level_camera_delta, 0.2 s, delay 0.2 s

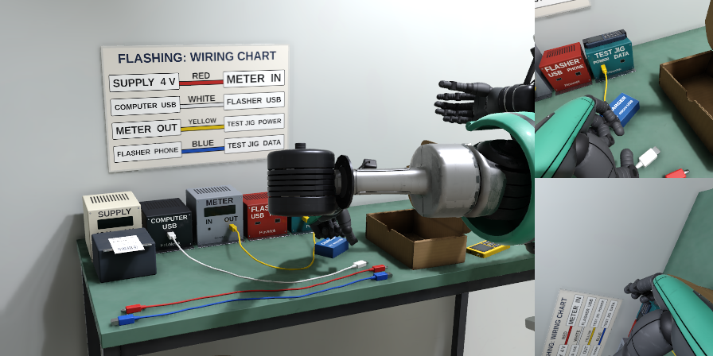R 384 147 1342, -95 -12 28, 22 39 90, 96, tips 15 -12 123, 21 106 124, 4 106 125, -13 107 122, -28 104 102. L 175 465 1270, 43 89 17, 36 1 -93, 9, tips 18 -29 107, 18 -64 108, 7 -43 74, -10 -40 66, -21 -39 60. Base. Camera 527, 0 25 97, 100 0 0

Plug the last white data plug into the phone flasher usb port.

R495503504500500499500 L496504503500500499501t501500500i500500500m500500499r500501501l500500500 B495496499
